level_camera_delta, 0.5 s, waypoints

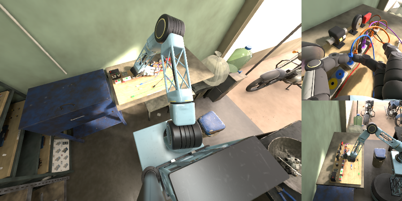R 6 774 877, 49 50 71, 84 -5 -54, 6, tips 0 -19 157, 30 93 177, 0 10 160, -30 93 177. Camera 849, 0 86 51, 100 0 0

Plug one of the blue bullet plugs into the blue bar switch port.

R500509501500500500494t500508497i500501499m500485491r500501499
